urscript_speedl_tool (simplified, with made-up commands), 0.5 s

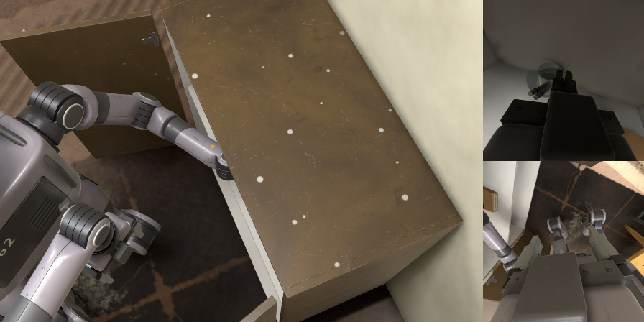R -293 984 218, 0 100 0, -51 0 -86, 94. L 71 1205 592, 80 23 56, 58 -1 -82, 6. Camera 1840, -5 92 39, 100 5 0

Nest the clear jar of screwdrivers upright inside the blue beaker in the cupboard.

right: speedl(in_tool([0.000, 0.000, 0.000, 0.00, 0.00, 0.00]), a=5)
right: rq_move(0)
left: speedl(in_tool([0.017, -0.002, 0.067, -0.01, -0.01, 0.00]), a=5)
left: rq_move(242)
